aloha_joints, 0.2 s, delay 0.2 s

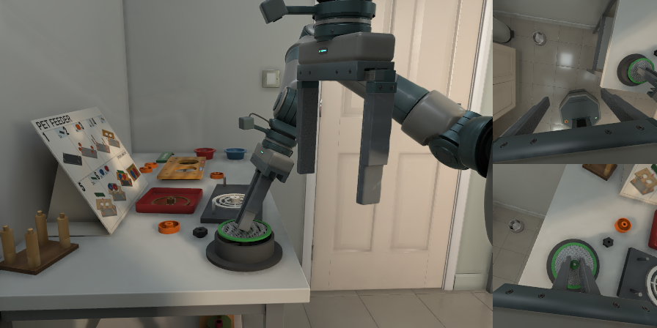R joints -39 133 35 127 -96 56 -99, 573 -316 73, 39 -6 -92, -14 -99 0, 20. L joints 119 13 -90 85 -62 98 -105, 561 -12 248, 0 0 -100, 0 -100 0, 128. Torso joints 543. Camera 816 370 366, -33 -92 -22, -94 34 1
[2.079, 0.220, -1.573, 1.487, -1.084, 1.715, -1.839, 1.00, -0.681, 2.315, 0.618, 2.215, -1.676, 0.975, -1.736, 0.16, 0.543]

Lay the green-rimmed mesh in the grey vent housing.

[2.080, 0.220, -1.573, 1.487, -1.083, 1.715, -1.839, 1.00, -0.731, 2.320, 0.601, 2.229, -1.755, 0.949, -1.676, 0.11, 0.543]
